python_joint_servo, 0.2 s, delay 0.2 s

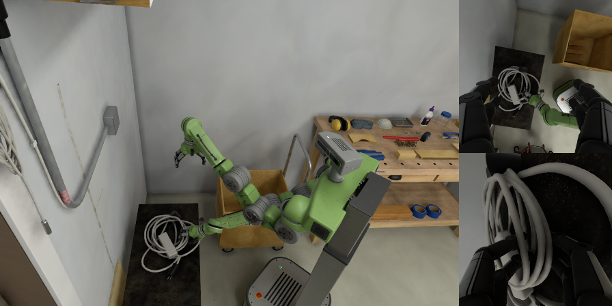R joints -52 46 17 13 138 45 23, 594 332 34, 63 30 -71, -57 -45 -69, 23, tips 18 -20 145, 18 18 145, -18 11 145, -18 -12 144. L joints 3 79 41 6 113 165 160, 678 202 471, 14 -11 -98, -59 -81 1, 120, tips 18 68 147, 18 -67 147, -18 -67 147, -18 67 147. Torso joints 501. Camera -132 1028 1499, 44 -63 -64, -77 -63 9
right.servo_j([-0.908, 0.799, 0.298, 0.234, 2.416, 0.785, 0.396])
right.gripper.move(0.023)
right.move_thumb(0.018, -0.020, 0.145)
right.move_index(0.018, 0.018, 0.145)
right.move_middle(-0.018, 0.011, 0.145)
right.move_ring(-0.018, -0.012, 0.144)
left.servo_j([0.055, 1.385, 0.712, 0.107, 1.969, 2.874, 2.797])
left.gripper.move(0.120)
left.move_thumb(0.018, 0.068, 0.147)
left.move_index(0.018, -0.067, 0.147)
left.move_middle(-0.018, -0.067, 0.147)
left.move_ring(-0.018, 0.067, 0.147)
torso.move(0.501)

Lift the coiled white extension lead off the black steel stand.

right.servo_j([-0.907, 0.692, 0.505, 0.225, 2.440, 0.898, 0.293])
right.gripper.move(0.000)
right.move_thumb(0.018, 0.004, 0.134)
right.move_index(0.018, -0.018, 0.124)
right.move_middle(-0.018, -0.028, 0.119)
right.move_ring(-0.018, 0.024, 0.122)
left.servo_j([0.053, 1.383, 0.716, 0.105, 1.968, 2.875, 2.797])
left.move_index(0.018, -0.068, 0.147)
left.move_middle(-0.018, -0.068, 0.147)
left.move_ring(-0.018, 0.068, 0.147)
